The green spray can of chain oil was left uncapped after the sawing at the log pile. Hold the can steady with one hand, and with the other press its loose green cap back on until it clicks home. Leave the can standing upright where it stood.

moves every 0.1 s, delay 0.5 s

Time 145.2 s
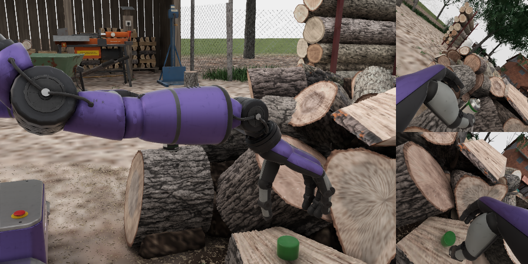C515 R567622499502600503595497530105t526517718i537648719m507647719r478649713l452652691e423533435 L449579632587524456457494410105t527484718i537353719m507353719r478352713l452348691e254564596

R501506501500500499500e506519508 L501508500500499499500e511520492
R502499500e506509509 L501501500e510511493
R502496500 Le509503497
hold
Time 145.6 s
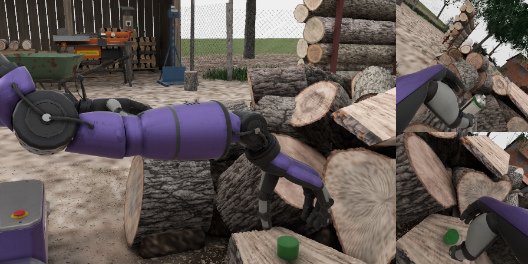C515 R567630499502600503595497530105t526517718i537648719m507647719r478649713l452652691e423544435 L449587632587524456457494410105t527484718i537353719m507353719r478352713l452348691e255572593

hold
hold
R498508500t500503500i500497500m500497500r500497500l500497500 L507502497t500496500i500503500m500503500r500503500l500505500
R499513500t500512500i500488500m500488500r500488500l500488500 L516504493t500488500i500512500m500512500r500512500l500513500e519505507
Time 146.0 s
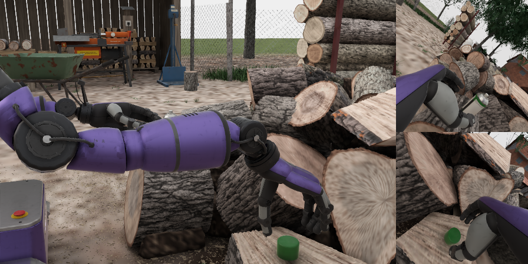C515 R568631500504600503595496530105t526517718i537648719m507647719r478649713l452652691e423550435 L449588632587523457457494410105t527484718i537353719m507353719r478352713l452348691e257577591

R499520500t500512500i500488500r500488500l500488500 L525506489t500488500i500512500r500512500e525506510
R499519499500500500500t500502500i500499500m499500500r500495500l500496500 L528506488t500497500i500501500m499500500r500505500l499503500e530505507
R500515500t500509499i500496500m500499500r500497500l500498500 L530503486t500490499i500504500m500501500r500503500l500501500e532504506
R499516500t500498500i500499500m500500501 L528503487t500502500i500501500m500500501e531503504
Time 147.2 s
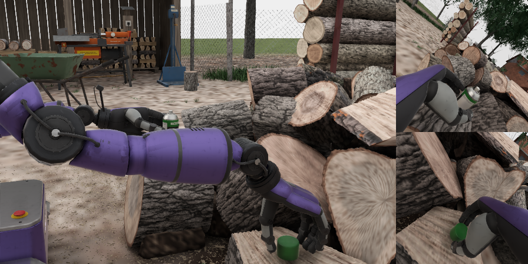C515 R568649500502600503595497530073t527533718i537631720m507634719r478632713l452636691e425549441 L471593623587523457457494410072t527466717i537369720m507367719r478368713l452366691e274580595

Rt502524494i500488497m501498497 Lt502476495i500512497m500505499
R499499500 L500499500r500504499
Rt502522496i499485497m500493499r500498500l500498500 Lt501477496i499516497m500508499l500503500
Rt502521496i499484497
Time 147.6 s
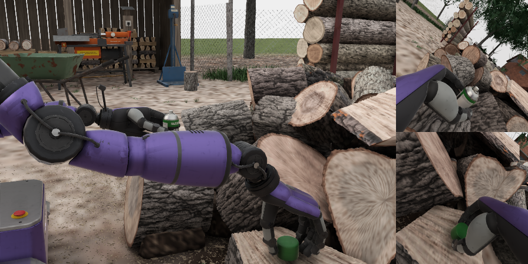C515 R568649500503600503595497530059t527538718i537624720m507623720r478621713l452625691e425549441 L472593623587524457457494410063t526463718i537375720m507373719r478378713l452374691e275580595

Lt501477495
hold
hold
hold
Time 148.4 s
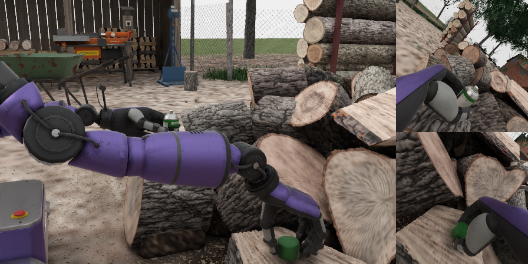C515 R568650500503600503595496530056t526542717i537624719m507625719r478619713l452623691e424549441 L472593623587524457457494410059t527460717i536375720m507375719r478379712l452377691e275580595

hold
R499491500
R499483500
R499474500
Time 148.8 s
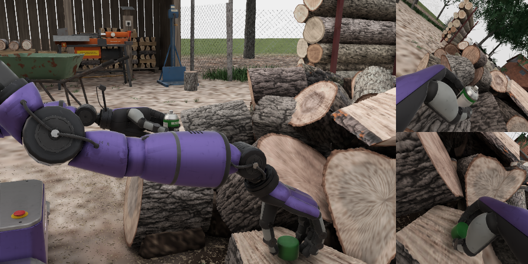C515 R568650500503600503595497530056t526542717i537624719m507625719r478619713l452623691e424550441 L472593623587524457457494410059t527460717i536375720m507375719r478379712l452377691e275580595

R498468502500500501500
R497458504
R496450507500499501500
R494447509499497502500
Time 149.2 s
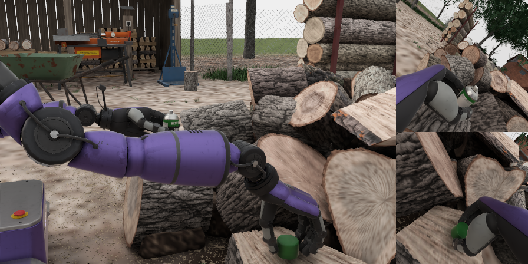C515 R568646500503600503595496530056t526542717i537624719m507625719r478619713l452623691e423550440 L472593623587524457457494410059t527460717i536375720m507375719r478379712l452377691e275580595

R492448512499496503500
R490448515499496503500
R488450518499495503500
R485452521499495503500
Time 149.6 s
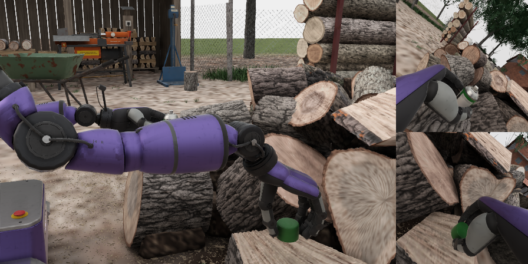C515 R566626502504600503595495530056t526542717i537624719m507625719r478619713l452623691e421552435 L472593623587524457457494410059t527460717i536375720m507375719r478379712l452377691e275580595

R483454523499495503500
R481455527499495502500
R480458529499496502500
R477461532499496503500
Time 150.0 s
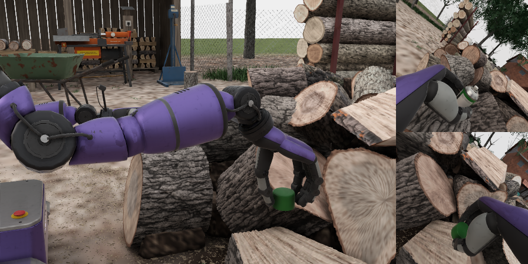C515 R562607507504600502594496535056t526542717i537624719m507625719r478619713l452623691e423550433 L472593623587524457457494410059t527460717i536375720m507375719r478379712l452377691e275580595

R475464534499495503500
R474467535499495503500
R473469537499495502500
R471472539499495502500 Lt499477495m501507498
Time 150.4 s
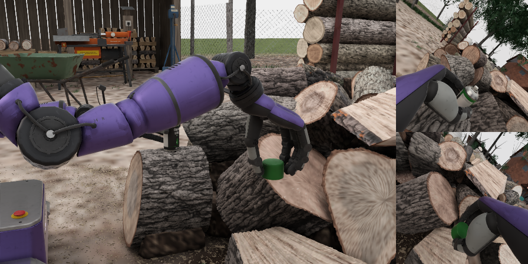C515 R554589518503600500592497540056t526542717i537624719m507625719r478619713l452623691e425549436 L472593623587524457457494410059t527460717i536375720m507375719r478379712l452377691e275580595

R470475540499495502500
R470477541499495502500e513487518
R469480541499496502500e517483512
R469482540500496502500e513485516
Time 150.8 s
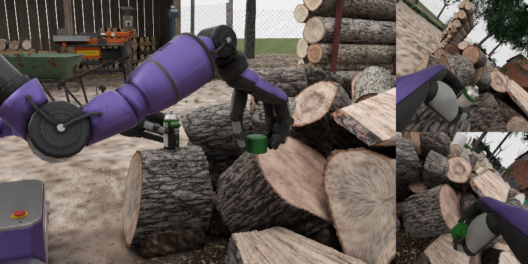C515 R543575533502600499589499546056t526542717i537624719m507625719r478619713l452623691e427547443 L472593623587524457457494410059t527460717i536375720m507375719r478379712l452377691e275580595

R468484542500495502500e513484515
R468486543500495502500e517480511
R468489542500495502500t503521496i499484497m501493498e516481513
R467491542500495502500e513482516
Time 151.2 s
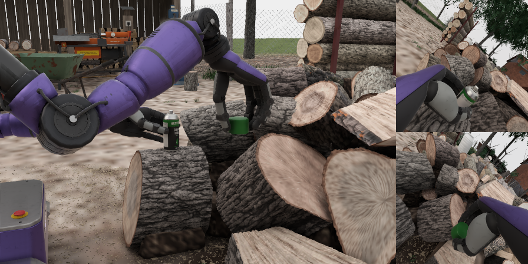C515 R530566550501600497586500550056t526542717i537624719m507625719r478619713l452623691e430543450 L472593623587524457457494410059t527461717i536375720m507375719r478379712l452377691e275580595

R466492543501495502500e510484519
R467493543501496501500e504490525
R467496543501496501500e497496531
R466499543501495501500e493499534
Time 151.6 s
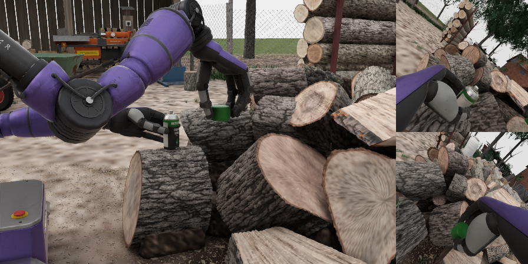C515 R517561568501600495583502555056t526542717i537624720m507625719r478619713l452623691e436536454 L472593623587524457457494410059t527461717i536375720m507375719r478379712l452377691e275580595

R466499543500495501500e492498534
R467500542500496501500e491498534
R467502542501496500500e489499533
R467504542501497500500e487500532
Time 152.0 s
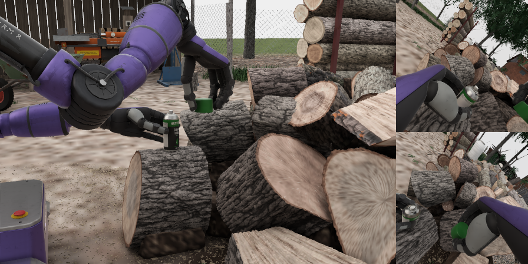C515 R502559587500600494580504560056t527541717i537624720m507624719r478619713l452623691e439531465 L472593623587524457457494410059t527461717i536375720m507375719r478379712l452377691e275580595

R468505541e487499530
R473505535e497492520
R479504526e508485508
R485503518e512483501
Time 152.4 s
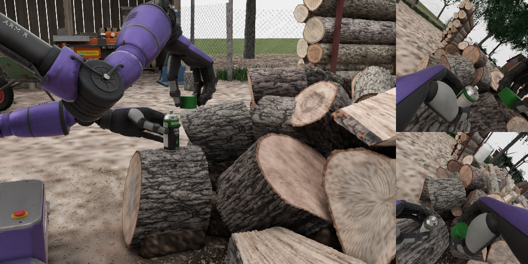C515 R488560605499600492576506565056t527541717i537624720m507624719r478619713l452623691e435530479 L472593623587524457457494410059t527461717i536375720m507375719r478379712l452377691e275580595

R489502512e510487499
R495500506e505494498
R499499501e501500497
hold
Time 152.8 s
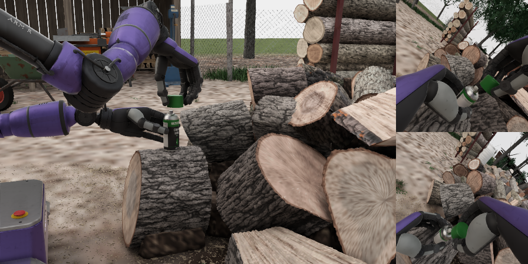C515 R477562620499600491575506565056t527541717i537624720m507624719r478619713l452623691e434525490 L472593623587524457457494410059t527461717i536375720m507375719r478379712l452377691e275580595

hold
hold
hold
R499503499
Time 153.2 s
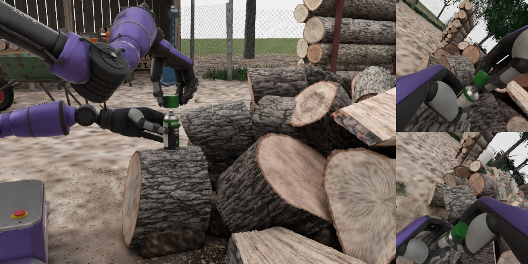C515 R474563624499600493575505566056t527541717i537624720m507624719r478619713l452623691e437521490 L472593623587524457457494410059t527461717i536375720m507375719r478379712l452377691e275580595

R498507499
R498511498
R499511498501500499500
R499511499
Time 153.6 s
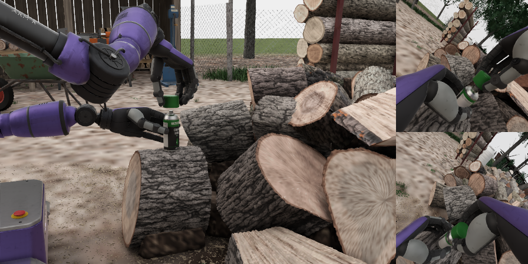C515 R474563624499600494575505566056t527541717i537624720m507624719r478619713l452623691e437521489 L472593623587524457457494410059t527461717i536375720m507375719r478379712l452377691e275580595

R499511499 Lt500477495i500515497m500508497r500502500
R499510499
R499508499
R499506499
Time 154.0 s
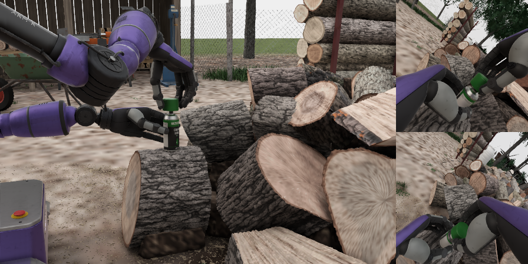C515 R473568624499600494575505566056t527541717i537624720m507624719r478619713l452623691e436524488 L472593623587524457457494410059t527461717i536375720m507375719r478379712l452377691e275580595

R499505499
R500506499
R499507500
R499509499
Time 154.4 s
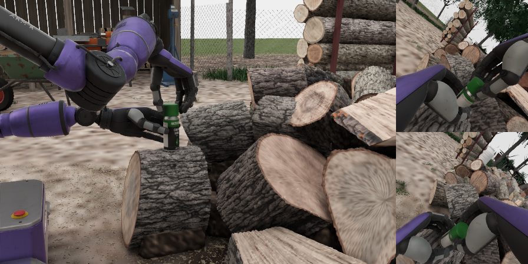C515 R473573623499600494575504566056t527541717i537624720m507624719r478619713l452623691e435526487 L472593623587524457457494410059t527461717i537375720m507375719r478379713l452377691e275580595

R498512499
R498513498
R498512498t502523495i499486497m500495499
hold
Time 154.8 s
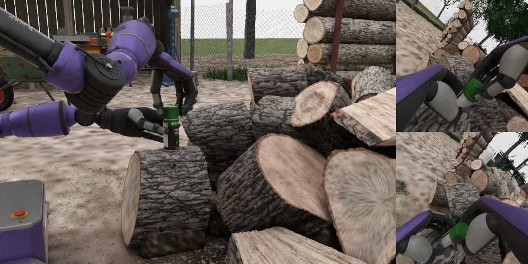C515 R474574623500600494575504566056t527541717i537624720m507624719r478619713l452623691e434527486 L472593623587524457457494410059t527461717i537375720m507375719r478379713l452377691e275580595

R498510498
R498506499
R498503499
R499503499e501497502
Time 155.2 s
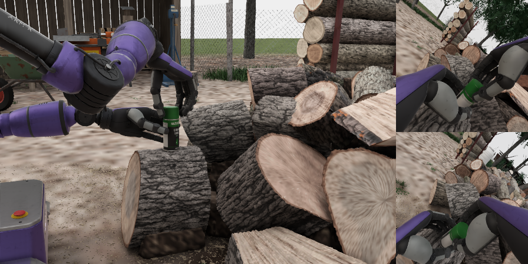C515 R474575623500600495575504566056t526541717i537623719m507624718r478619713l452623691e434528486 L472593623587524457457494410059t527461717i537375720m507375719r478379713l452377691e275580595

R499503499e501497502
hold
hold
R499500499t501516497i500489498m500496499
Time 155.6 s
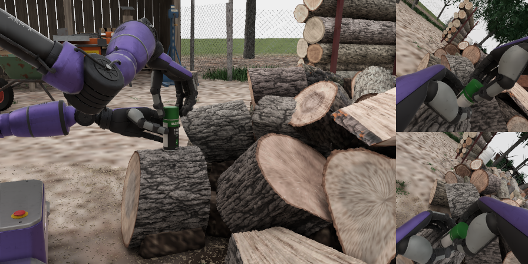C515 R474575623500600494575504566056t526541717i537623719m507624719r478619713l452623691e434528486 L472593623587524457458494410059t527461717i537376720m507375719r478379713l452377691e275580595

R499498499t501511498i500492499m500497500
R499496500t501508499i500493499m500498500
R499495500t501506499i499494499
Rt500504499i499495499m501498499
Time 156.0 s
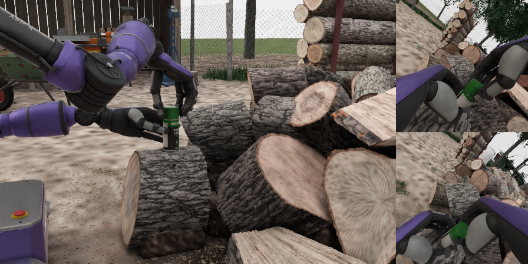C515 R474575623500600494575504566056t526541717i537623719m507624719r478619713l452623691e435527486 L472593623587524457458494410059t527461717i537376720m507375719r478379713l452377691e275580595

Rt500503499m501499499
Ri500496500m500499500
Rt500502500i500497499
Rm500499500 Lt500482497i499511498m500505499
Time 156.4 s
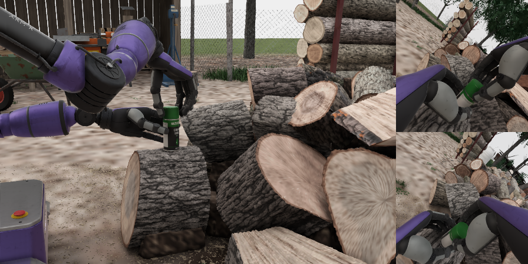C515 R474574623500600494575504566058t526540717i537624720m506625719r478619713l452623691e435527486 L472593623587524457457494410059t527461717i537376720m507375719r478379713l452377691e275580595

Rt500501500i500499500m500500499 Lt500494499i500504499m500502499r500501500
Rt500500499i500501500r500501500l500501500 Lt500501500i500499500m500499500r500499500l500499500
Rt500498500i500502500m500502500r500503500l500503500 Lt500502500i500498500m500498500r500497500l500497500
Rt500497500i500503500m500504500r500504500l500504500 Lt500503500i500497500m500497500r500496500l500496500
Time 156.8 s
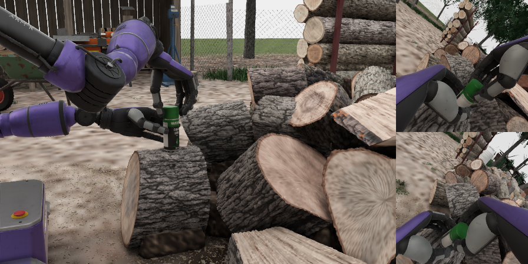C515 R474574623499600494575504566059t526539717i537624720m507625719r478619713l452623691e435526486 L472593623587524457457494410059t526461717i537376720m507375719r478379713l452377691e275580595

Rt500495500i500504500m500505500r500505500l500505500 Lt500503500i500496500m500496500r500495500l500495500
Rt500495500i500506500m500505500r500511500l500511500 Lt500505500i500494500m500494500r500491500l500490500
Rr500509500 Lt500503500i500496500m500497500
Ri500502499m500501500
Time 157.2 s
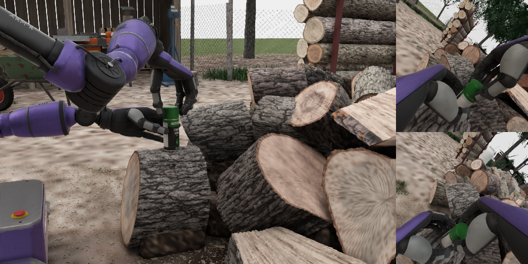C515 R474574623499600494575504566061t526538717i537626720m507626719r478620713l452624691e435526486 L472593623587524457457494410063t526463718i537374720m507374719r478378713l452376691e275580595

hold
R499498500t500496500i500503500m500503500r500504500l500504500 L498499500t500504500i500497500m500497501r500496500l500496500
R499493500t500488500i500512500m500512500r500512500l500512500 L494499502t500512500i500489500m500488501r500488500l500488500
R498487500t500484500i500515500m500515500r500515500l500515500 L488499505t500515500i500485500m500485500r500485500l500484500e494501514
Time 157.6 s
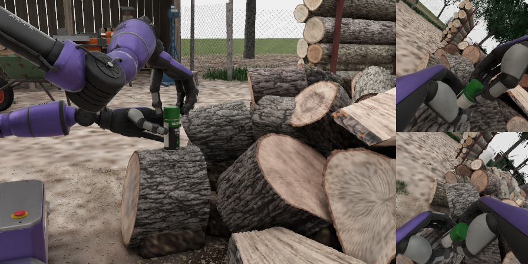C515 R474574623499600494575504566073t526533717i537632720m507632719r478631713l452635691e435526486 L472593623587524457457494410073t526468718i537368720m507368719r478369713l452366691e275580595

R498479500 L482499508e487501521
R497474500 L477498510l500496500
R496469498499500500500 L472496513500501500500t500502500
R494466495r500501500 L468495515
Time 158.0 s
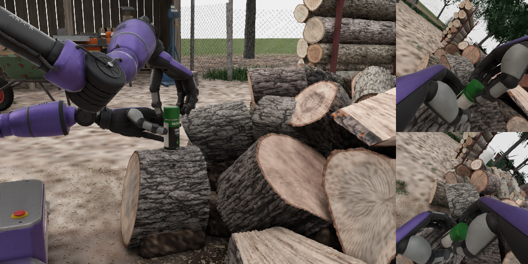C515 R473573623499600494575504566082t526528717i537636719m507636719r478637713l451641691e435526486 L471593623587524457457494410082t526472718i537364720m507364720r478363713l452359691e274580595

R493466493 L466492516
R491467490 L466490515
R488470487e507490499 L467488515
R486473484e508490496 L469487514
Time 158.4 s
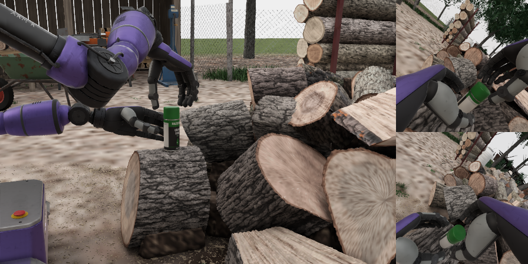C515 R472562623500600495575504566105t526516717i537647719m507647719r478648713l451652691e437523488 L461592628587525458458494409104t526483718i537353720m507353719r478352713l452348691e264579601

R488478484e511487493 L474487512
R490484486e514484491 L481489509
R494492491e510487495 L490493505
hold
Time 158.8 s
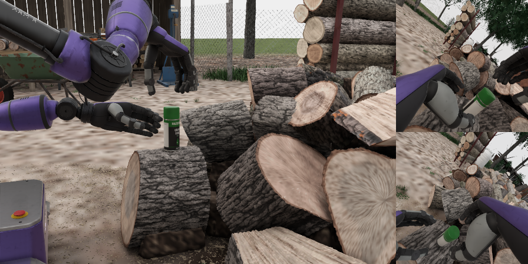C515 R469548619500600495575503566105t526516717i537647719m507647719r478649713l451652691e440519487 L447589635587525458458494409105t526484718i537353720m507353719r478352713l452348691e249577608

hold
R499500500
hold
hold
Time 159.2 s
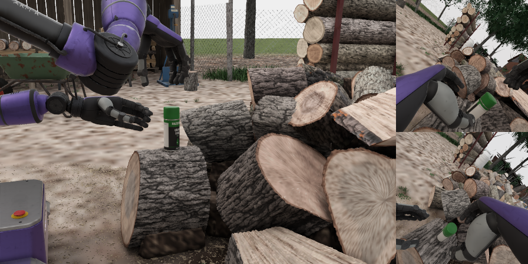C515 R465541613501600495575502566105t526516717i537647719m507647719r478649713l451652691e445514482 L438584639587525457458494410105t526484718i537353720m507353719r478352713l452348691e241574613

hold
hold
hold
hold
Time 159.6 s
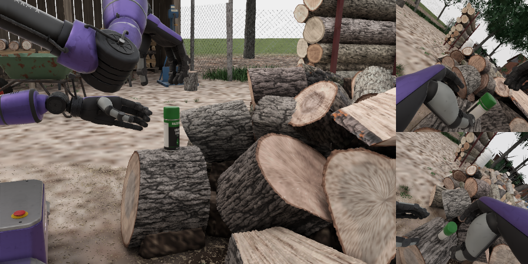C515 R464541613500600494575504566105t526516717i537647719m507647719r478649713l451652691e445513483 L438584639587524457457494410105t526484718i537353720m507353719r478352713l452348691e241574614

hold
hold
hold
hold
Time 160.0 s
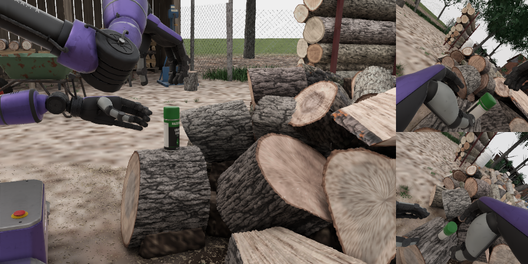C515 R464541613500600494575504566105t526516717i537647719m507647719r478649713l451652691e445513483 L438584639587524457457494410105t526484718i537353720m507353719r478352713l452348691e241574614

hold
hold
hold
hold
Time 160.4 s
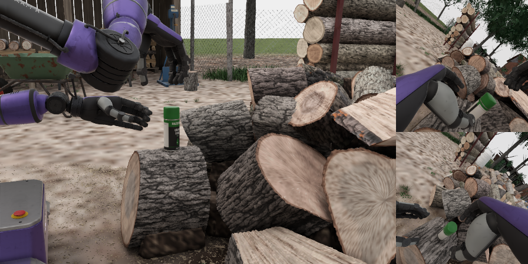C515 R464541613500600494575504566105t526516717i537647719m507647719r478649713l451652691e445513483 L438584639587524457457494410105t526484718i537353720m507353719r478352713l452348691e241574614

hold
hold
hold
hold
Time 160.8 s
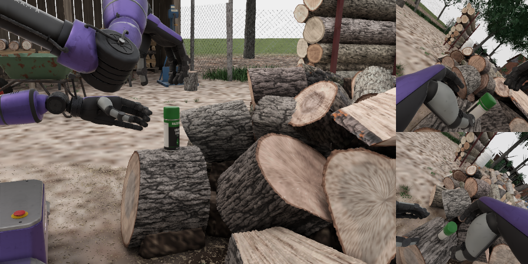C515 R464541613500600494575504566105t526516717i537647719m507647719r478649713l451652691e445513483 L438584639587524457457494410105t526484718i537353720m507353719r478352713l452348691e241574614

done
